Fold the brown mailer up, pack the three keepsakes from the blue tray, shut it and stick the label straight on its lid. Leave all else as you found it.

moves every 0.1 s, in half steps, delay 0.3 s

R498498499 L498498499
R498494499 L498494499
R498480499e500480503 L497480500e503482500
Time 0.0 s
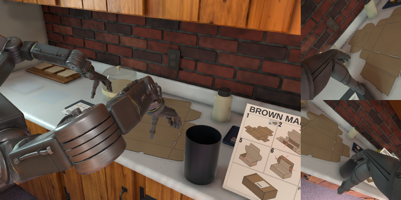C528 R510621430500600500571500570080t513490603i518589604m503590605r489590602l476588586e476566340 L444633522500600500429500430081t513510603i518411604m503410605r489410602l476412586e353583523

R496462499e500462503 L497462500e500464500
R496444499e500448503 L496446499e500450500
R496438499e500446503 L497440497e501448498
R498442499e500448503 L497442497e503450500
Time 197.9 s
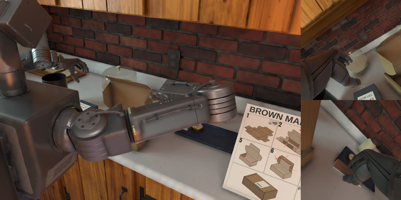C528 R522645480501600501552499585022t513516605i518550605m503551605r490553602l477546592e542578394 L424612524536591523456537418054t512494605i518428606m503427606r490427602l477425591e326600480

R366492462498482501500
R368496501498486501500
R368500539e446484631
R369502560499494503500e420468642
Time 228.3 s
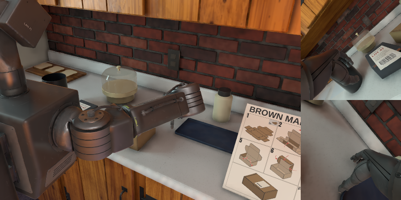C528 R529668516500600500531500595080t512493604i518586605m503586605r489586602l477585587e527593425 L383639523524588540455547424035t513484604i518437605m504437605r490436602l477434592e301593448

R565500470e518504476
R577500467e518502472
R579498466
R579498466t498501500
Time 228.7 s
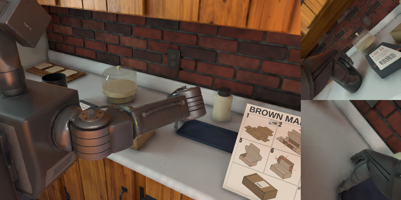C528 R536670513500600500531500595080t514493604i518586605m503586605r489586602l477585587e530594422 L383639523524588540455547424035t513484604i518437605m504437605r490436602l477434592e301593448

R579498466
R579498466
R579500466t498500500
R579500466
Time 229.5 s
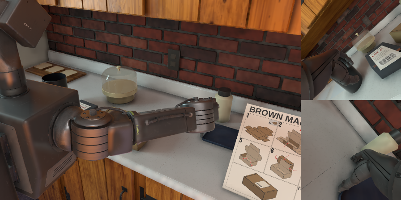C528 R564670502500600500531500595080t513493604i518586605m503586605r490586602l477585587e535600413 L383639523524588540455547424035t513484604i518437605m504437605r490436602l477434592e301593448

R540498482t500504501i500499500m500498500
R534498482t501511502i500496501m500496500
R530498484t501518503i500492502m500495501
R521500488t500511501i500494501m500498500
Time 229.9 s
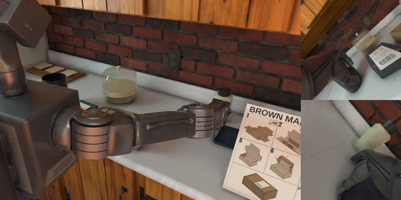C528 R574670498500600500531500595079t512494604i518585606m503586605r490586602l477585587e534603413 L384639523524588540455547424035t513484604i518437605m504437605r490436602l477434592e301593448

Rt500490498i500504499m500503500
hold
hold
Rt500494499
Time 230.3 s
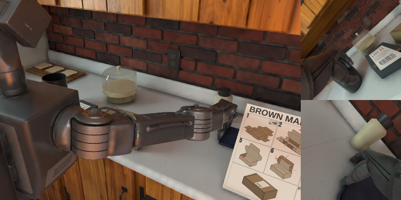C528 R578670496500600500531500595063t513506607i518580607m503582605r490586602l477585587e533605414 L384639523524588540455547424035t513484604i518437605m504437605r490436602l477434592e301593448

Rt499497499
hold
Rt499500500
hold
Rt500501500
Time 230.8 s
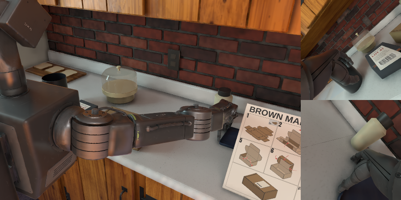C528 R578670496500600500531500595080t513493604i518586605m503585605r489586602l477585587e533605414 L384639523524588540455547424035t513484604i518437605m504437605r490436602l477434592e301593448

R497496499
hold
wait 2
R486478498
R470458496t500504500i500499500m500497500r500497500l500498501e526456470
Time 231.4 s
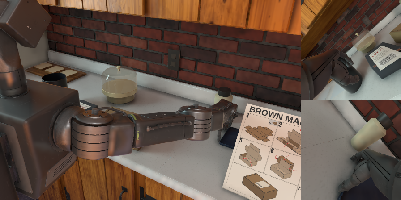C528 R578670496500600500531500595079t513493604i518586605m503585605r489586602l477585587e533605414 L384639523524588540455547424035t513484604i518437605m504437605r490436602l477434592e301593448

R447444496t500510500i500494500m500492500r500492500l500493503e532434459
R428440496t500513500i500490500m500488500r500488500l500491504
R403438499t500513500i500489500m500488500r500488500l500492503
R384436501t500506500i500490500m500488500r500488500l500491502
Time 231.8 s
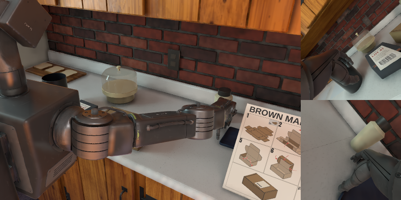C528 R576667497500600500531500595078t513494604i518585606m503585605r489586602l477584588e535601412 L384639523524588540455547424035t513484604i518437605m504437605r490436602l477434592e301593448

R374436503t500507500i500490500m500495500r500495500
R375440507498496501500t500507500i500490500m500494500r500494500l500493500
R386450510501482502500t500512500i500489500m500491500r500491500l500491500
R398462514501466502500t500511500i500487500m500488500r500488500l500490500e495480504
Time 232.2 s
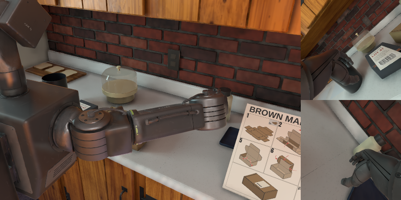C528 R558655497501600500531499595049t513509604i518571606m503569605r489569602l477572592e540586403 L384639523524588540455547424035t513484604i518437605m504437605r490436602l477434592e301593448

R410474515503454503500t500510500i500487500m500488500r500488500l500490500e495490509
R416478519503448503500t500510500i500493500m500489500r500489500l500490500e493496514
R419482520505446502500t500503500i500495499m500494500r500494500l500495499
R421484519505444502500t500503500m500496500r500496500l500495499
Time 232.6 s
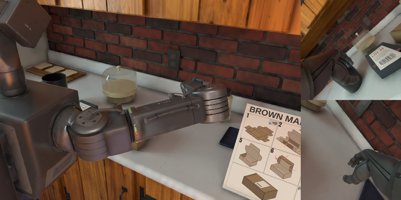C528 R538647499500600501519499598025t513520604i518557606m503558606r489559602l477561592e540582404 L383639523524588540455547424035t513484604i518437605m504437605r490436602l477434592e301593448

R421482519505446502500t500502499i500496499m500499499
R421482519503446503500t501511496i500493498m500497498l500498500
R421482519503446503500t500501500i500501500m500499500
R421484519503446503500t500507498i500498499m500498499
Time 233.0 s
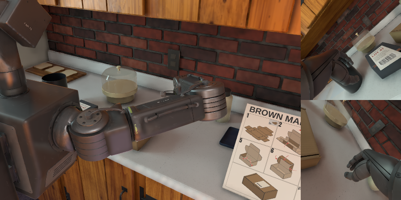C528 R523643503499600503486496599011t513526605i518550605m503550606r489551602l477553591e538583407 L383639523524588540455547424035t513484604i518437605m504437605r490436602l477434592e301593448

R421484519505446502500t501513495i499495498m500496499
R421484519505446502500t499498501i500502501m500501500e472516548
R422484518505446502500t500498501i500501501m500501501
R427484518504448500500t499492503i501503501m500503501
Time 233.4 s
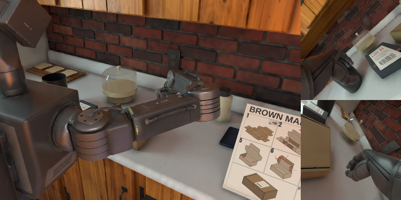C528 R509641507496600504454494589002t513533603i518547604m503548604r489550602l477552591e535587414 L383639523524588540455547424035t513484604i518437605m504437605r490436602l477434592e301593448

R449488513503464501500
hold
hold
hold
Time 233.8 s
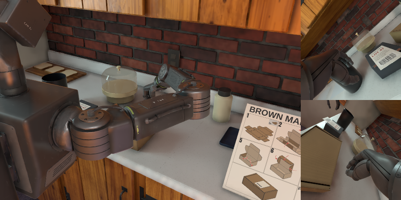C528 R497638510494600506431492572003t513533603i518548605m503548605r489550602l477552591e531589420 L383639523524588540455547424035t513484604i518437605m504437605r490436602l477434592e301593448

hold
hold
hold
hold
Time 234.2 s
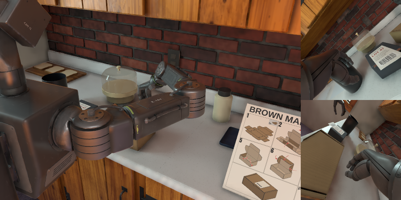C528 R494638511493600505425491566007t512529604i518549605m503549605r489550602l477552591e529590422 L383639523524588540455547424035t513484604i518437605m504437605r490436602l477434592e301593448

hold
R503500497
hold
R503500497
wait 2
B496498499
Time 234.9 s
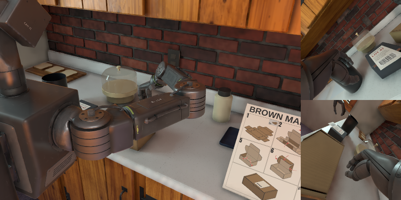C528 R494638511493600505425491566007t512529604i518549605m503549605r489550602l477552591e529590422 L383639523524588540455547424035t513484604i518437605m504437605r490436602l477434592e301593448

B484493494
R501496493 B470488489
B461484485
B460483485
B468486488
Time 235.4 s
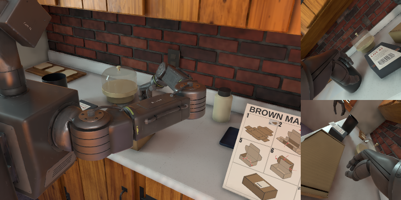C528 R495639507494600505426492567007t512529604i518549605m503549605r489550602l477552591e530590413 L385640521525589539454546424035t513484604i518437605m504437605r490436602l477434592e302593442

R499504507500500500500 B483493494
R499508516
hold
hold
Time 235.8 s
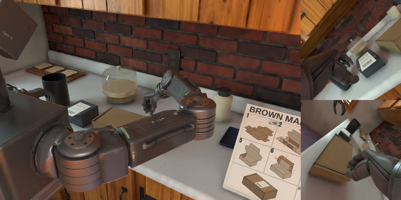C528 R500636483494600507429491570007t512529604i518549605m503549605r489550602l477552591e530590395 L390638501526588540451548427035t513484604i518437605m504437605r490436602l477434592e304593432

hold
hold
hold
hold
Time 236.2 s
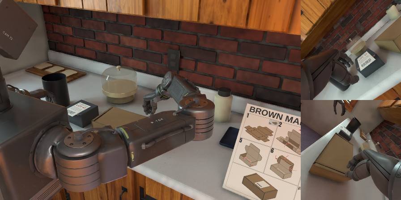C528 R499638487494600506429492570007t512529604i518549605m503549605r489550602l477552591e530590395 L390640505526589539451547426035t513484604i518437605m504437605r490436602l477434592e303593432

hold
R500500500 L509516504513500491500t500497500i500503500m500504500r500503500l500504500
L519528501527500483500t500496500i500502500m500501500
L527538500537500476500t500499500m500501500r500502500l500502500
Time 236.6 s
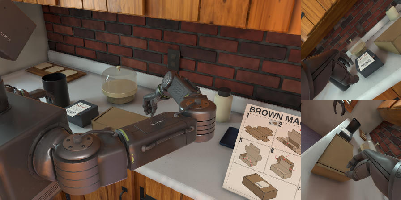C528 R500637485494600506429491570007t512529604i518549605m503549605r489550602l477552591e531590395 L390639503526588539451547427035t513484604i518437605m504437605r490436602l477434592e304593432

L532540501539502475500t500499500i500501500m500501500r500501500l500501500
L533540503540504472500t500494499i500504499m500503499r500501500
L536540504540504472500t500496500i500504500m500504500r500504500l500503500
L536538504537504472500i500504500m500504500r500504500l500504500e569530581
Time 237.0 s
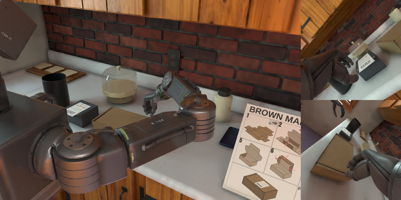C528 R500637485494600506429491570007t512529604i518549605m503549605r489550602l477552591e531590395 L393644505533578553457562435031t513482604i518439605m504438605r490439602l477438592e307593439

L535532507533504476500i500499500m500500501e555558553
L530524514521502484500t500495499i500502500m500501500e538558530
L525514523t500501500i500499500r500501500e529538521
L524508528t500497500i500502500
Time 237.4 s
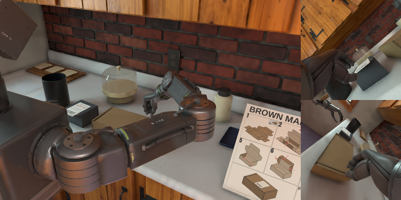C528 R500638486494600506429491570007t512529604i518549605m503549605r489550602l477552591e531590395 L399651507546557568467582453023t513478604i518443605m504443605r490443602l477441592e318597453

L523504531t500501501m500502500
L517502520t500498500m500501500
Lt500501500
hold
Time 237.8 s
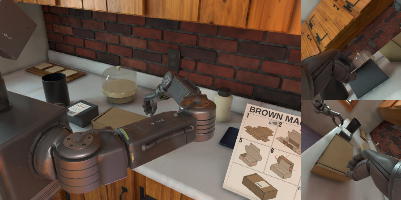C528 R500638485494600506429491570007t512529604i518549605m503549605r489550602l477552591e531590395 L404654512549550571471586459020t513476604i518444605m504443605r490444602l477442592e323602457

Lt500499500i500501500m500502500r500502500l500503500
L499498498t500496500i500503500m500505500r500505500l500505500
Li500504500l500505500
Lt500497500m500505500r500505500l500505500
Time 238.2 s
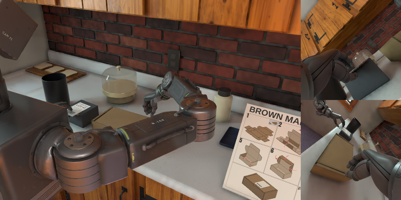C528 R500638485494600506429491570007t512529604i518549605m503549605r489550602l477552591e531590395 L406654514549550571471586459020t513476604i518445605m504444605r490444602l477442592e324602457

Lt500497500i500504500m500505500r500505500l500505500
Lt500497500i500504500m500505500r500505500l500505500
Lt500497500i500504500m500505500r500505500l500505500
Lt500497500i500504500m500505500r500505500l500505500
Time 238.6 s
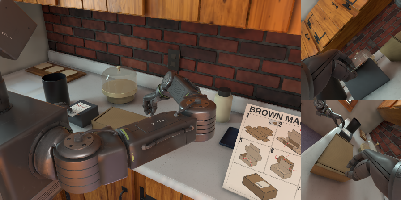C528 R500638485494600506429491570007t512529604i518549605m503549605r489550602l477552591e531590395 L406654514549551571471586459012t513473604i518448605m504449605r490449602l477447592e324602457

Lt499497500i500504500m500505500r500504500l500504500
Lt499496500i500504500m500500499
Lt500495500i500505500
Lt500496499i500501500m500503499l500504500
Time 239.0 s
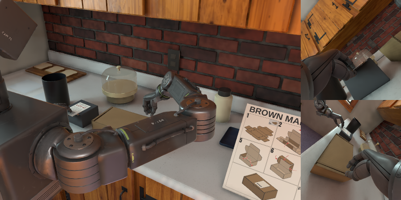C528 R500638485494600506429491570007t512529604i518549605m503549605r489550602l477552591e531590395 L406654514549550571471586459004t513470604i518453605m504454606r490456602l477454592e324602457

Lt501492497i500503498m500505499r500502499
Lt501488495i499506496m500506498r500503499
hold
hold
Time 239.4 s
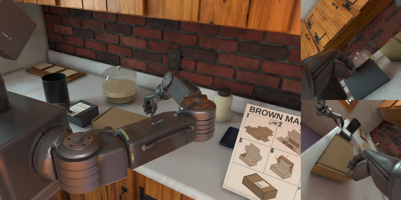C528 R500638485494600506429491570007t512529604i518549605m503549605r489550602l477552591e531590395 L406654514549550571471586459002t513469605i518455606m504454606r489456603l476458592e324602457

Lt501491497i500505498r501504498
hold
hold
Lr501503499
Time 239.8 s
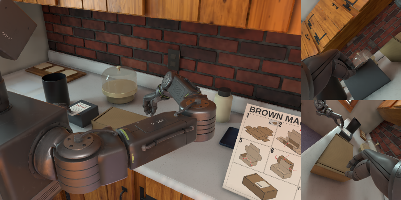C528 R500638485494600506429491570007t512529604i518549605m503549605r489550602l477552591e531590395 L406653514549550571471587459000t513467604i517456604m503455606r489457602l477460592e324602457

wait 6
L499492498
L498482496
L495470491
L493462486
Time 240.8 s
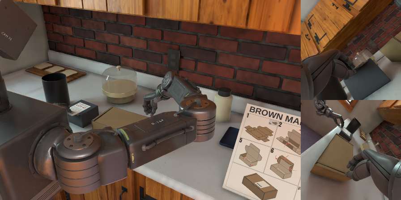C528 R500638485494600506429491570007t512529604i518549605m503549605r489550602l477552591e531590395 L406653514549550571471587459000t513467604i518456604m503455605r490457602l477460592e324602457

L488452477
L485446476
L484442474
L484438474
